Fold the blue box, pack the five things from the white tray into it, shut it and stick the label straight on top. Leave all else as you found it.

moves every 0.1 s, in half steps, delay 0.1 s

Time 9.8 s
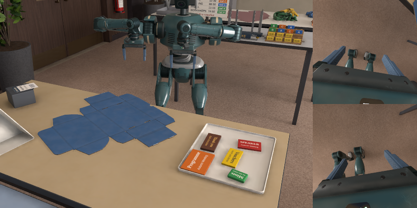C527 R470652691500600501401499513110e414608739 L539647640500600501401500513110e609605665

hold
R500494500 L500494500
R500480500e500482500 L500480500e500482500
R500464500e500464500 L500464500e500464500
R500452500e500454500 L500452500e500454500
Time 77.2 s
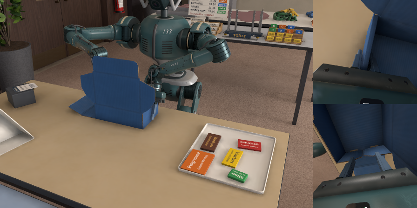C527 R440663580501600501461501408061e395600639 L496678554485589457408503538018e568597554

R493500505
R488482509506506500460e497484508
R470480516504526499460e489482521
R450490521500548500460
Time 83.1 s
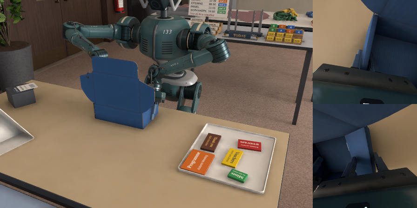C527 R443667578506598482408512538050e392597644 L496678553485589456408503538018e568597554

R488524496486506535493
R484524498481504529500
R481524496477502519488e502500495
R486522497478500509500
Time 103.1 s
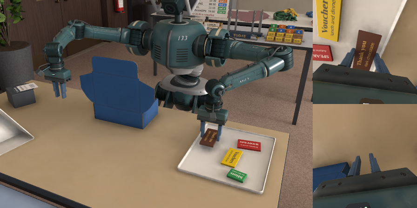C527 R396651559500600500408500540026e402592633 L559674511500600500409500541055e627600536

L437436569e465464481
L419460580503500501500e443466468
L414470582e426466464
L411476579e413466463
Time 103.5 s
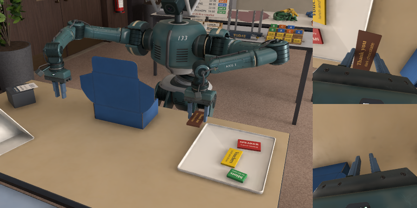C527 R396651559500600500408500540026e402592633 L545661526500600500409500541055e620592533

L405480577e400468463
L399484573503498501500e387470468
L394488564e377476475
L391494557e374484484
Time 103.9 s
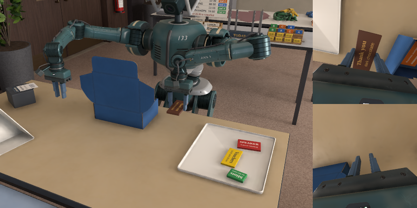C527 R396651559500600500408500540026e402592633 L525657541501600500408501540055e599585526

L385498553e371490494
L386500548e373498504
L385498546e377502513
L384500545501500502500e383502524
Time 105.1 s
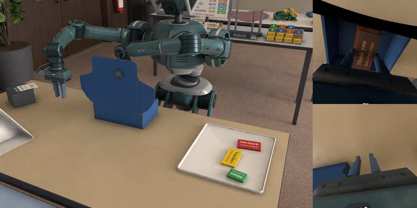C527 R396651559500600500408500539026e402592633 L468656566500600500408500539055e536586537

L499522498
L499558498
L500584500
L498590501
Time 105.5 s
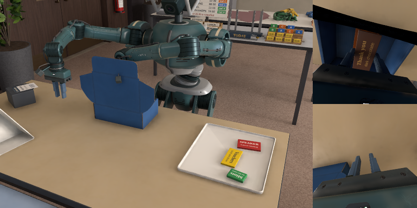C527 R396651559500600500408500540026e402592633 L468664566500600500408500539055e535589537

L498576501e489538500
L500550500e494524500
L500528500e496510501
L500514500
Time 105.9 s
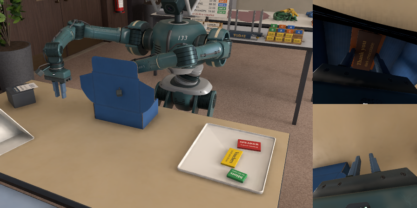C527 R396651559500600500408500540026e402592633 L468678566500600500408500539055e533597537

L500504500500500500513
hold
hold
hold
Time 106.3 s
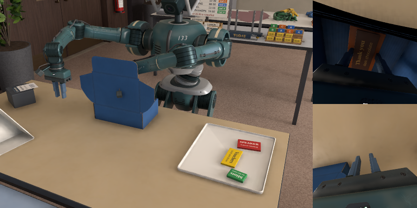C527 R396651559500600500408500540026e402592633 L468679566500600500408500539068e532597537

L500486500
L502460499
L504424499501500502497
L511398500500502500500e525440497
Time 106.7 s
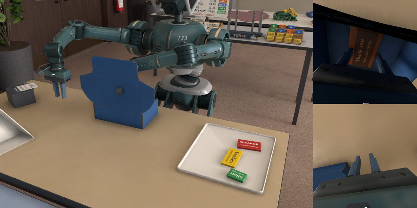C527 R396651559500600500408500540026e402592633 L468673566500600500408500539068e533596537

L533400492
L566428477500502500500
L594458462500502500500
L609486454
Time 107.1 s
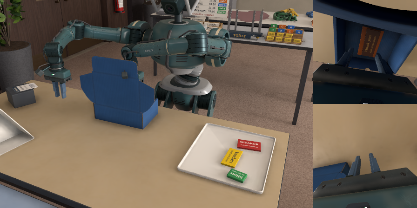C527 R396651559500600500408500540026e402592633 L478655562499600500409499541065e543584533

L612502452499502498500e612492463
L615508449e620494471
L614508452499502498500e621500481
L612508452e624510489
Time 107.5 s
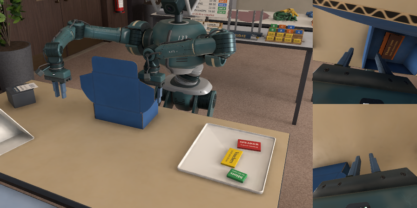C527 R396651559500600500408500540026e402592633 L502655552499600500409500542065e567582525

L612510446499502498500e628516498
L607512439499504498500e626518509
L602514431e619522519
L595516423e608526525
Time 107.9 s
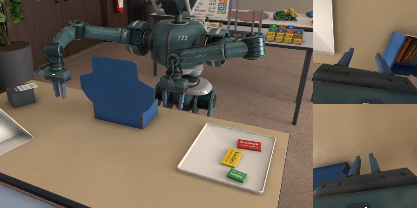C527 R396651559500600500408500539026e402592633 L525657540499600500410499544065e594585525

L588518412499502498500
L583520408
L580520407499502498500
L579520405
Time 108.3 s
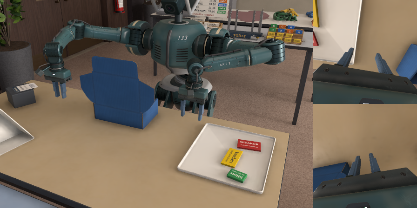C527 R396651559500600500408500540026e402592633 L543660522499600501411499545065e615591530

L579520405499502498500e542516525
L577522406
L577520406497502499500
L579520405
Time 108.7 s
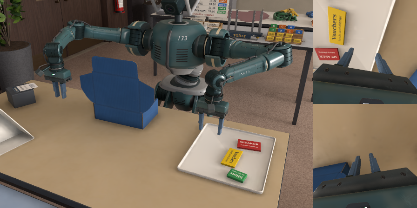C527 R396651559500600500408500540026e402593633 L560665502499600501411499546065e625596535

L579520405499502498500
L577518406499502498500e497504497
L560514428
L527506464
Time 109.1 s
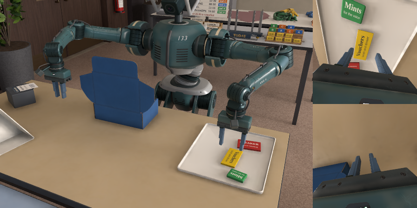C527 R396651559500600500408500540026e402592633 L576669483500600501412499547065e627599536

hold
L497500499
hold
L496516506500502500500
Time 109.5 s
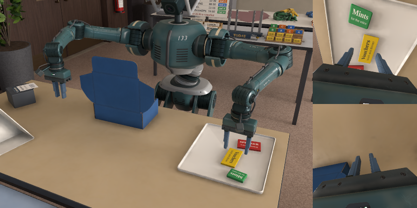C527 R396651559500600500408500540026e402592633 L578669480500600500412500548065e626599535

L488546520
L488560524500502500500
L494548513
L499528503
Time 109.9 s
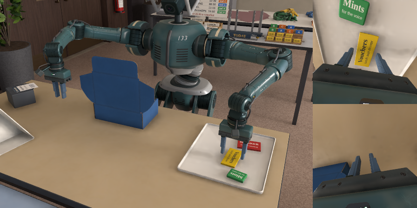C527 R396651559500600500408500540026e402592633 L576678484500600501413500549065e626601535

L499514498
L500506500500500500460
L500502500500500500460
L500502500500500500460
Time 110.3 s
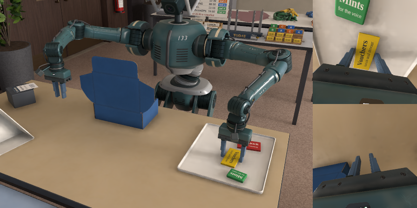C527 R396651559500600500408500539026e402592633 L576681484500600500413500549056e625602535

L500502500500500500460
L500502500500500500490
L500502500500500500490
L500492500500500500490
L500476500
L494448511
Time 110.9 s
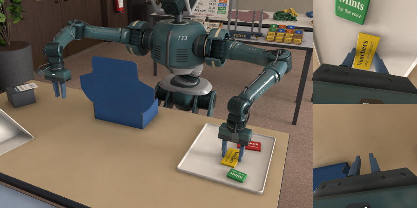C527 R396651559500600500408500540026e402592633 L576681484500600500413500549051e626602535

L480420531500498500500e517472517
L460418556
L438442578500498500500
L423468590
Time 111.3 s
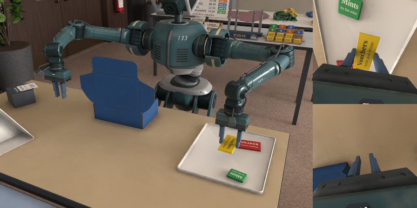C527 R396651559500600500408500540026e402592633 L572667490500600500412500548051e628598537

L418480594503496501500
L416484594e469478480
L414486595e460476475
L414486595501498502500e451474472
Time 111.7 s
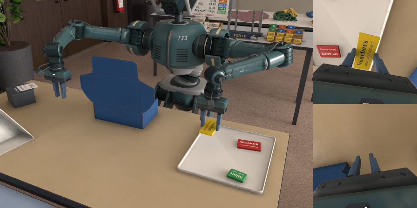C527 R396651559500600500408500540026e402592633 L555661509500600500411500546051e625595535

L416486594e439474470
L413486591503498501500e425470467
L412488588503496501500e408470467
L405490582e392474469
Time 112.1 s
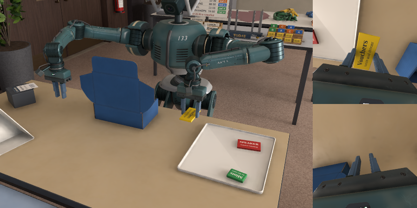C527 R396651559500600500408500539026e402592633 L540658527500600499411501545051e611589529

L398492574503498501500e381478475
L391496563e376480483
L386498555503498501500
L383500552
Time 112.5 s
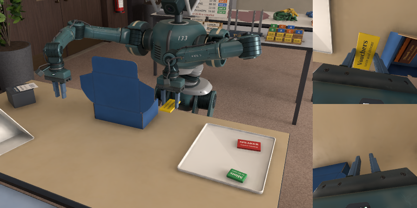C527 R396651559500600500408500540026e402592633 L517656545501600500410501543051e586583524

L384500549501498502500
L384500549501496502500e380504523
L384500549e384502534
L382498550501498502500e388504543
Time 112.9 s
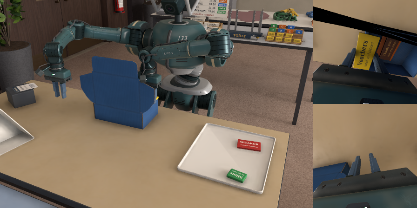C527 R396651559500600500408500540026e402592633 L495656554501600500409501542051e559583527

L384500549501498502500
L411500536501498502500
L455500517
hold
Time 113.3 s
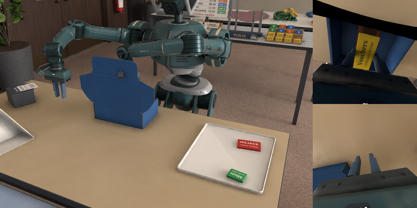C527 R396651559500600500408500540026e402592633 L470656566501600500408501540051e537586537

hold
L499500498
L499518498
L499550498
